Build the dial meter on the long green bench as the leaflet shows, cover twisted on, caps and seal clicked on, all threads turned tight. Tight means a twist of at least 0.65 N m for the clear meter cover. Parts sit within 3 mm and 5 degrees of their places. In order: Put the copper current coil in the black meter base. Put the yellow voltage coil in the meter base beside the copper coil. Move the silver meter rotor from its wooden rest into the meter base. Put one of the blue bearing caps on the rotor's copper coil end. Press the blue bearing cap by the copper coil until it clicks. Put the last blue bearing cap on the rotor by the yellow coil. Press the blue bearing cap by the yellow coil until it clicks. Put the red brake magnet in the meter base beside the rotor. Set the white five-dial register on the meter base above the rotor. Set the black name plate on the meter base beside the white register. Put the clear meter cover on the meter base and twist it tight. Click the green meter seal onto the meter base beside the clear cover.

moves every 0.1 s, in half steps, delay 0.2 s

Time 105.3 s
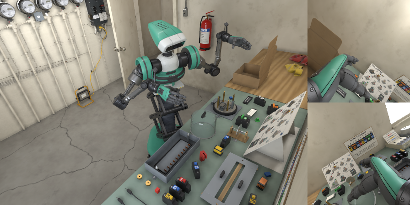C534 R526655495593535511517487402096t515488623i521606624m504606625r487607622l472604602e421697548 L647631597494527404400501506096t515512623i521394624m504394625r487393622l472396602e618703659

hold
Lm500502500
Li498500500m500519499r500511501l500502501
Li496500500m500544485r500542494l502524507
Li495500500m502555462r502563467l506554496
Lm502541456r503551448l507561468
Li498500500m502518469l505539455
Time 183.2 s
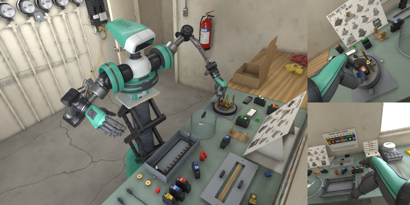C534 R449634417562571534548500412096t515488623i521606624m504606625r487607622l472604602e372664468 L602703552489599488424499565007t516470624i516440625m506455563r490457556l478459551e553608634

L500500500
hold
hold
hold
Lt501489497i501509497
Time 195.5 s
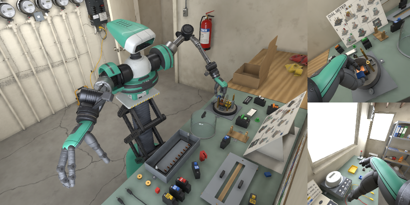C534 R445608336534580450440477423096t515488623i521606624m504606625r487607622l472604602e416626444 L602703552489599488424499564015t515474625i515432626m506457574r490460566l479461559e553607633

R498498517516514482500
R501496512511510487500
R500498506
R499498502501502498500
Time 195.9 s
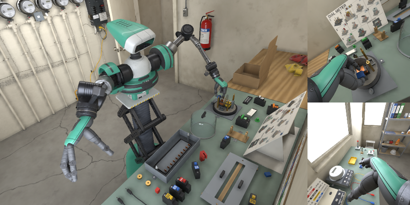C534 R446608340542579455429498430096t515488623i521606624m504606625r487607622l472604602e418621445 L602703552489599488424499565015t515474625i515432626m506457574r490460566l479461559e553607633

R498500500
hold
hold
hold
Ri499500500m500490500r500497501
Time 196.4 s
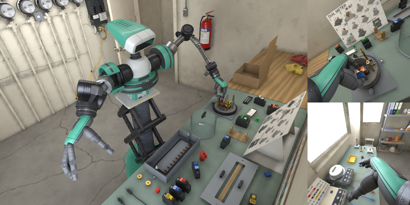C534 R446608341543579456428500431096t515488623i521606624m504606625r487607622l472604602e419620445 L602703552489599488424499565015t515474625i515432626m506457574r490460566l479461559e553607633

Ri497500500m500466493r500476499l501488505
Ri495500500m501445471r501442481l504457504
Ri495500500m502451457r502440455l507437480
Rm502473462r503462450l505450456
Rm501492480r501489468l503479459
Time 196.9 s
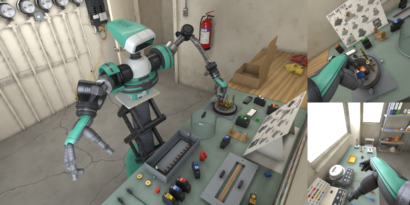C534 R446608341543579456428500431085t515488623i518605624m504570617r487577620l473588608e419620445 L602703552489599488424499565015t515474625i515432626m506457574r490460566l479461559e553607633

Rm501497492r501499489l500498477
Rm500500494l501500494
Rr500501495l500500495
hold
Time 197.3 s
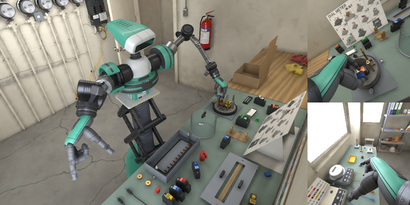C534 R446608341542579456428500431072t515488623i515605624m506543579r490539571l478539564e419620445 L602703552489599488424499564015t515474625i515432626m506457574r490460566l479461559e553607633

Rl500501498
hold
hold
hold
R499510504t500502501i500492502 L500490500
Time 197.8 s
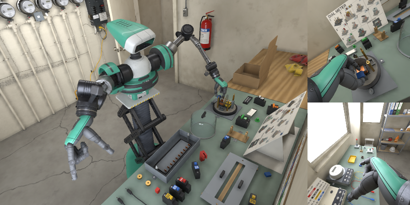C534 R446608341543579456428500431072t515488623i515605624m506544574r490540566l479539560e419620445 L602703552489599488424499565015t515474625i515432626m506457574r490460566l479461559e553607633

R499522513t500507502i500487502 L500478498498500500500
R499542521t500512501i500484501 L499456494495500505500
R500558531t500513501i500488500e438564499 L495434489488500511500
R498576540i500490500e427572504 L493410479480502518500
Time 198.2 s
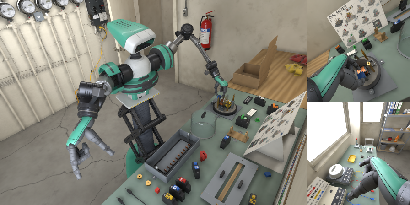C534 R446611343542579455428500431063t515492624i515595626m506544574r490540566l479539560e417623445 L602700551489599487424500564015t515474625i515432626m506457574r490460566l479461559e552606633

R498586548t500505499i500488500 L489394472473502523500
R501590551500498498500t500504498i500488500 L484384463468502527500
R503588551t500508499i500489500 L483378459466502529500
R503584545502498500500t500510500i500495500 L483378457468502529500
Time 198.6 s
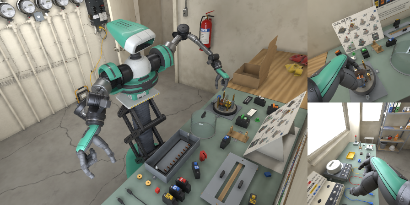C534 R446626351542579455428499431043t515504625i515580626m506544574r490540566l479539560e404637445 L600681546476593473424499565015t515474625i515432626m506457574r490460566l479461559e547607639

R503572536t500512500i500495500 L483382459470502528500
R502552526t500511500 L486396462473500523500
R501532518t500510500 L488414470478500520500
R501516510t501512498i502485496m500500499r500500499l500500499 L491438480485500514500
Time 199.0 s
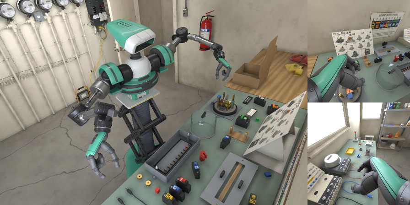C534 R447642359543579456428500430027t515516624i515572626m506544574r490540566l479539560e391647450 L596657537459579455425499566015t515474625i515432626m506457574r490460566l479461559e546613642

Rt499500500i500499500m500500501r500499500l501500500 L495462487490500509500
Rt500502500i500498500m500500501r500499500 L498482492
Rt500498501i499507502m500500501r500500501 L500494498499500502500
Rt500501500r500501500
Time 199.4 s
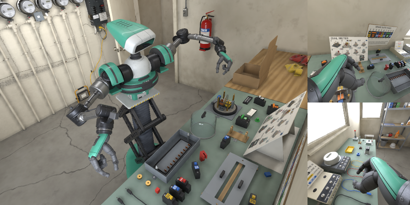C534 R447646361543579456428500430015t515524624i516564625m506544574r490540566l479539559e388648451 L594645533453571447425499566015t515474625i515432626m506457574r490460566l479461559e548616642

Ri499503500
hold
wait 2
B500499506
B499498515
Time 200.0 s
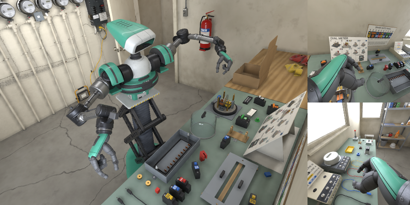C534 R447645361543579456428500430017t515525624i515569625m506544575r490540566l479539560e388648451 L594645533452570447425498566015t515474625i515432626m506457574r490460566l479461559e548616642

B499496527
B499494537
B499492548
B498491557
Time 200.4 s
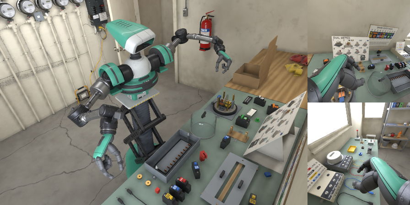C534 R454646360544579458431500428017t515525624i515569625m506544575r490540566l479539560e392648448 L594645538454570445422498563015t515474625i515432626m506457574r490460566l479461559e544616645

B498490566
B498489573
B498488578
B498487582
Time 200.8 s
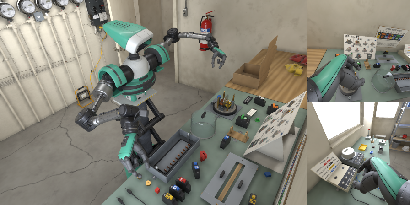C534 R481646360550579465443500418017t515525624i515569625m506544575r490540566l479539560e406648438 L593645557463570439413498550015t515474625i515432626m506457574r490460566l479461559e526616656

B498487584
B498487585
B498487584
B498487582
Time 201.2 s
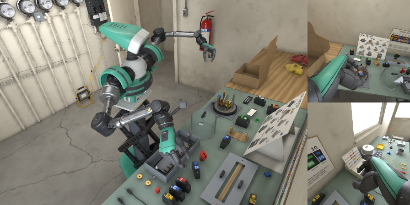C534 R520645369557579477463500407017t515525624i515569625m506544575r490540566l479539560e430648427 L585645586478570432404498529015t515474625i515432626m506457574r490460566l479461559e498616666

B498488578
B498489573
B499490566
B499491557
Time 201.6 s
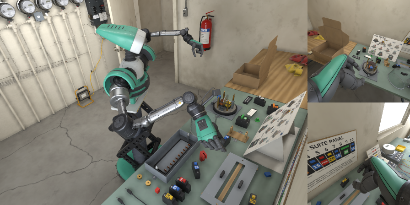C534 R558645386561579491485500401017t515525624i515569625m506544575r490540566l479539560e456648422 L570645612494570429400498506015t515474625i515432626m506457574r490460566l479461559e467616670

B499493548
L502500500 B498494538
B499496527
B499497515
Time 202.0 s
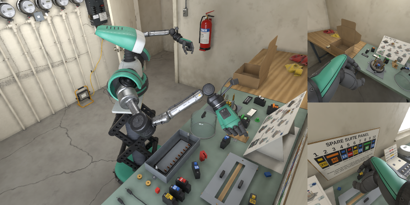C534 R582646403561579501502500400017t515525624i515569625m506544575r490540566l479539560e476648422 L556645628506570429401498489015t515474625i515432626m506457574r490460566l479461559e445616668

hold
hold
hold
hold
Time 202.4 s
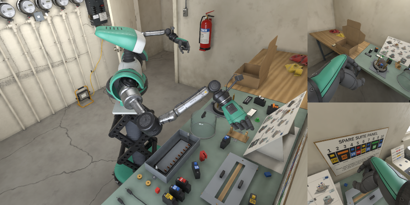C534 R588645409561579505508500400017t515525624i515569625m506544575r490540566l479539560e482648422 L551645633510570429401498484015t515474625i515432626m506457574r490460566l479461559e438616667

hold
hold
R500510500e505520505 L500508500e502514501
R502526500e513548509 L502524500e503534503
R502546500500500502500e518572514 L502542500e504552501
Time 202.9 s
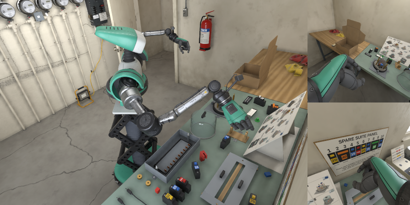C534 R588645409561579505508500400017t515525624i515569625m506544575r490540566l479539560e482648422 L551645633510570429401498484015t515474625i515432626m506457574r490460566l479461559e438616667

R502556500e518582514 L504554499500500502500e504556501
R502554500e516580513 L502554500e502552500
R502546500e515570511 L500546500e501546498
R500538500e517564508 L498538500e501544496
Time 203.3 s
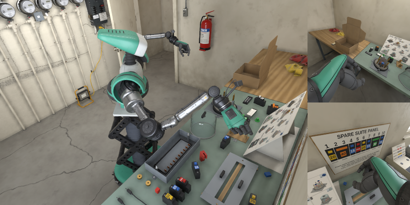C534 R589654409561579505508500400017t515525624i515569625m506544575r490540566l479539560e484660424 L552653633510570430401498484015t515474625i515432626m506457574r490460566l479461559e439625667

R498540500e519568510 L498540500e501548496
R498544499e520576514 L500544500e501552496
R498542500e523578519 L500540500e499554496
R498530499e530572521 L498530500e499550496
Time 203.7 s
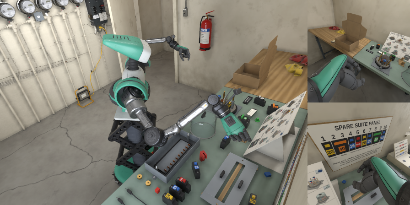C534 R589663409561579505508500400017t515525624i515569625m506544575r490540566l479539560e487674426 L552662633509571430401497484015t515474625i515432626m506457574r490460566l479461559e439634667

Re533556523 L496512501500500498500e497538497
L496500499
R498494500
hold
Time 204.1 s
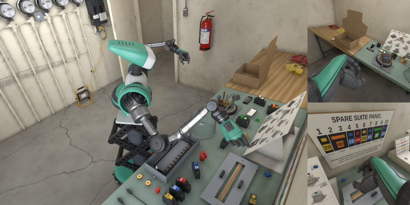C534 R589670409561579505508500400017t515525624i515569625m506544575r490540566l479539560e493689430 L552669633510570430401498484015t515474625i515432626m506457574r490460566l479461559e439644666

hold
hold
R508512498
R515526494
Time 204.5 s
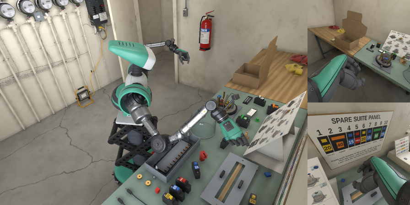C534 R588668409561579505508500400017t515525624i515569625m506544575r490540566l479539560e494690431 L551668632510570430401498484015t515474625i515432626m506457574r490460566l479461559e438644666

R526548489
R538570486500498500500
R545592482
R548606480
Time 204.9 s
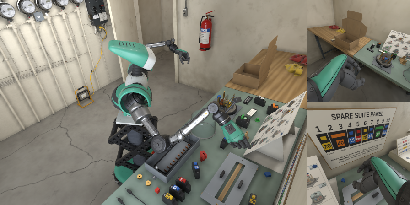C534 R591673408561579505508500400017t515525624i515569625m506544575r490540566l479539560e494691432 L551668632510570430401498484015t515474625i515432626m506457574r490460566l479461559e438644666

R547612480500498498500
R543610481
R535596485
R530578488
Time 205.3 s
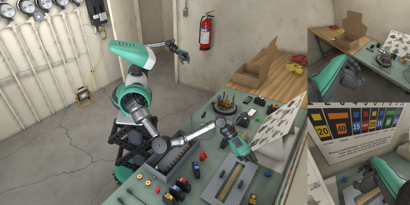C534 R601693404561579506509500400017t515525624i515569625m506544575r490540566l479539560e494697435 L551668632510570430401498484015t515474625i515432626m506457574r490460566l479461559e438644666

R520554491
R513536495
R505518497
hold
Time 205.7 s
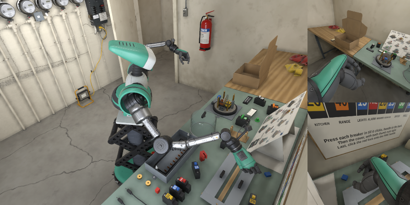C534 R607710401561579506510500400017t515525624i515569625m506544575r490540566l479539560e495700439 L551668632510570430401498484015t515474625i515432626m506457574r490460566l479461559e438644666

hold
hold
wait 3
R508504500
R519510501
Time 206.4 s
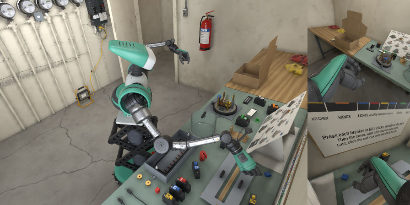C534 R608712401561579506509500400017t515525624i515569625m506544575r490540566l479539560e495700439 L551668632510570430401498484015t515474625i515432626m506457574r490460566l479461559e438644666

R533522502
R546528501
R550534502
R549534504
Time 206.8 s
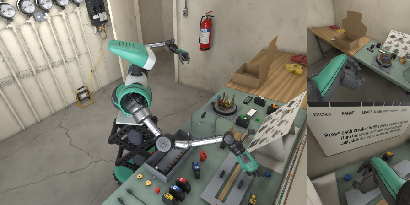C534 R613715401561579506509500400017t515525624i515569625m506544575r490540566l479539560e498699441 L551668632510570430401498484015t515474625i515432626m506457574r490460566l479461559e438644666

R536532505498500500500
R525524502
R515516500
R509510502
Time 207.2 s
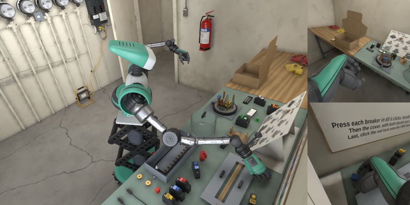C534 R622721401561579506509500400017t515525624i515569625m506544575r490540566l479539560e507695447 L552668632510570430401498484015t515474625i515432626m506457574r490460566l479461559e438644666

hold
hold
Rt499498501
hold
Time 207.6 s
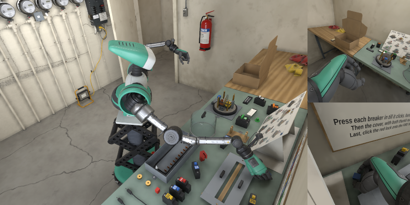C534 R623723401561579505509500400016t516525624i515569625m506544575r490540566l479539560e509694449 L551668632510570430401498484015t515474625i515432626m506457574r490460566l479461559e438644666

hold
R501508498t499504500i500496500
R503512495t499505500
Ri500495500
Rt498505500i500495500
Rt498505500i500495500
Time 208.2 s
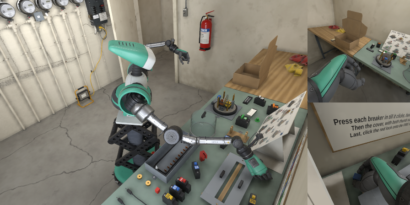C534 R624723401562578506509500400013t517527625i515566625m506544574r490540566l479539560e510693449 L551668633510570430401498484015t515474625i515432626m506457574r490460566l479461559e438644666

R500512498t498506500i500495500
Rt498506500i501494500
Rt498503499i500497499
Rt498508497i501492497m500500499r500500499l500500499
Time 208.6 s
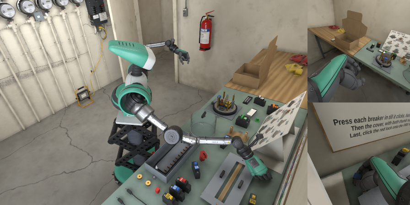C534 R624722401562578505509499400008t517530625i515563626m506544575r490540566l479539560e510693449 L551668633510570430401498484015t515474625i515432626m506457574r490460566l479461559e438644666

Rt499513495i502487495m500500497r500500497l500500497
Rt499517494i502485495
Rm500500497r500500497l501500497
Rt499516495m500500497r500500497l501501497
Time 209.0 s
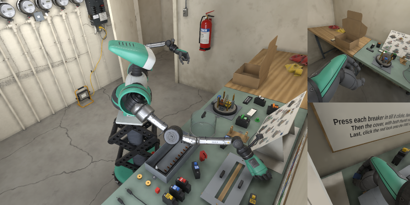C534 R624723401562578505509499400006t518531625i516561625m506544573r490540564l479539558e510693449 L551668633510570430401498484015t515474625i515432626m506457574r490460566l479461559e438644666

Rm500500497
Rm500500497r500500497l500500498
Rm500500497r500500497l500500498
hold
R500506498m500500497r500501497l500501498
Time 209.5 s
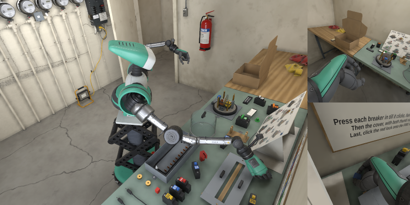C534 R624723401562578505509499400006t517532624i516561625m506544568r490540560l479540554e510693449 L551668633510570430401498484015t515474625i515432626m506457574r490460566l479461559e438644666

R500496498
R494480500m500500497
R481462499t500513496i502488496r499501499l500501499
R466444503t500509498i501492498m500501498e467514469
R453430510t500507498i501494498m500501500r500502500
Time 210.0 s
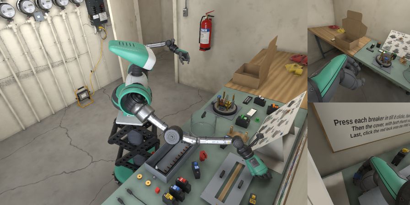C534 R623721401561579505509500400006t516532624i515561625m507544565r490541557l479541552e510693448 L552668632510570430401498484015t515474625i515432626m506457574r490460566l479461559e438644666

R448424523t500509498i501492498r500501500
R453420535502500500500t501511497i502490497
R461426541t501512497i502489497m500500499
R473434542t501513496i502487496r500501499
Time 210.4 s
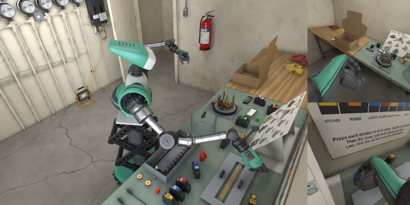C534 R615709403561579505509499400007t516532625i515562625m507545564r490542557l478542551e502697442 L551668632510570430401498484015t515474625i515432626m506457574r490460566l479461559e438645666

R482450535t501514496i502485496
R492464525t501515495i502485495
R495482514t501513496i502487496
R500492506500500500500t501508498i501492498
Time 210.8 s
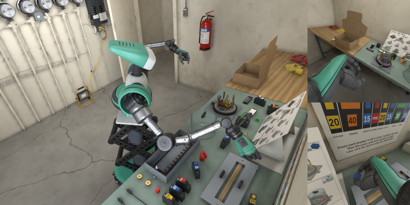C534 R609696411562579505509500400006t516532624i515562626m507545563r490543556l478542551e500697441 L551668632510570430401498484015t515474625i515432626m506457574r490460566l479461559e438645666

Rt501507498i501493498m500500501
Rr500499501l500500501
Rm500500502
R500498500 L500498500
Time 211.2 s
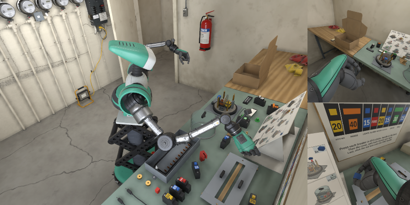C534 R608693413561579505509500400007t516532624i515562626m507545563r490543556l478542551e500697441 L551668632510570430401498484015t515474625i515432626m506457574r490460566l479461559e438645666

R498488500e502494508 L498488500e499496502
R498470500e505484521 L498472500500500498500e497482505
R498452500e508470531 L496456501e497468505
R496444499e511462534 L496446501e500462506
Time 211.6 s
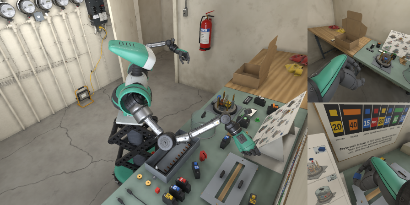C534 R608692413561579506509500400007t517532624i515563626m507545564r490542557l478542552e501697441 L551666632510570430401498484015t515474625i515432626m506457574r490460566l479461559e438644666

R498448500e508460531 L498446500e501462506
R500460500e502460526 L500458500e501462506
R502462500e502458522 L502462500e501460506
R500462500e500458523 L502462500e501460504
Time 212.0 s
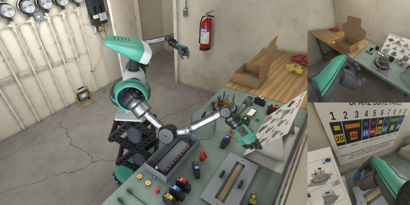C534 R608681413562578506509500400007t517532624i515563626m507545565r490542557l478542552e503690448 L551656633511570429401499484015t515474625i515432626m506457574r490460566l479461559e438638667

R500462500e502458522 L500460500e501460504
R500466502e500458523 L500462500e501460504
R500466502e502456524 L500462500e501458504
R500470500e501458527 L502468500e501456504
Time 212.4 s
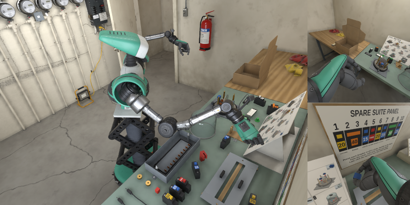C534 R608673413562578506509500400007t517532624i515563626m507545565r490542557l478542552e503681452 L551648633511570429401499484015t515474625i515432626m506457574r490460566l479461559e438630668

Re502470526 L502482500500500502500e500464502
R500498500 L502496500
hold
hold
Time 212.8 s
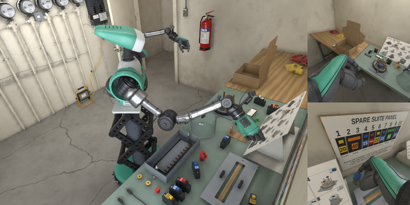C534 R608668413562579506509500400007t517532624i515563626m507545565r490542557l478542552e504673457 L551643632510570429401498484015t515474625i515432626m506457574r490460566l479461559e438621669

hold
hold
hold
B501505495
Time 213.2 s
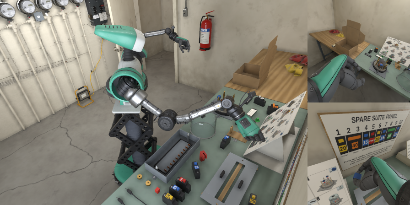C534 R608669413562579505509500400007t517532624i515563626m507545565r490542557l478542552e504673458 L552643632510570430401498484015t515474625i515432626m506457574r490460566l479461559e439621669

B503512486
Rt501507499r500500501l501499501 B506522474
B509532463
B511541454
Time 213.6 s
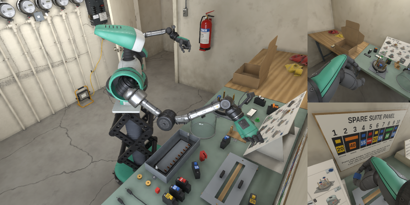C534 R605669411562578504507500400007t517532624i515563626m507545565r490542557l478542552e503673459 L554642632508570430401498487015t515474625i515432626m506457574r490460566l479461559e441621671

B514548445
L501502506 B516554437
B519559430
R504500499500500502500 B520564425
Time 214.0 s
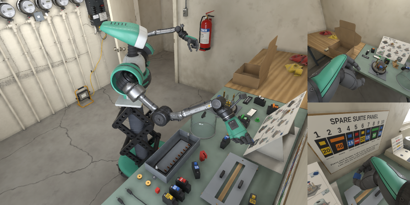C534 R592668408562578495493500400007t517532625i515562626m507545565r490542558l479541553e497673467 L571643634499570429400498500015t515474625i515432626m506457574r490460566l479461559e462621685

R504500501 B522567421
B522569419
B522570418
B522569419
